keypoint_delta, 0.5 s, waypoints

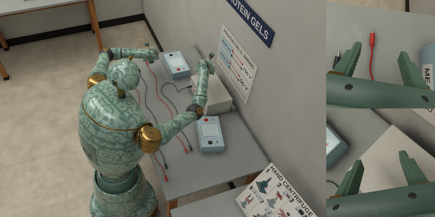R 262 1311 1419, 18 76 62, 96 0 -29, 60. L -111 1411 1664, -12 75 65, 98 0 18, 62. Base. Camera 1495, -1 76 65, 100 1 0

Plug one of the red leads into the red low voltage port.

R499490500502500500502500500 L495523518475498507481498485 B500500500
